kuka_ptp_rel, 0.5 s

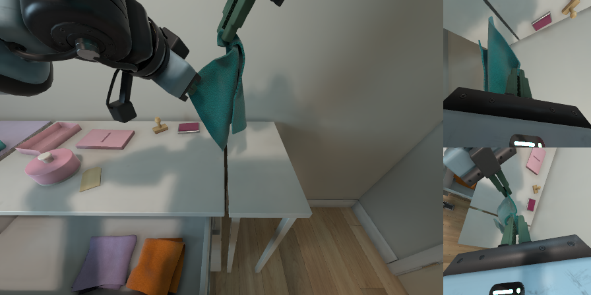R joints 149 14 -76 62 111 -90 -70, 583 -10 1204, 20 46 -86, 75 49 44, 7. L joints 149 35 -89 115 -109 73 42, 558 68 1111, 73 -25 -63, 55 76 34, 3. Torso joints 337. Base. Head 0 42. Camera 221 0 1244, 74 0 -67, 0 -100 0

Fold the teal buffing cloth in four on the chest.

R: GRIP(5.1)
L: PTP_REL {A1 -0.24, A2 1.89, A3 0.32, A4 -0.19, A5 2.60, A6 -0.15, A7 -4.32}
L: GRIP(0.0)
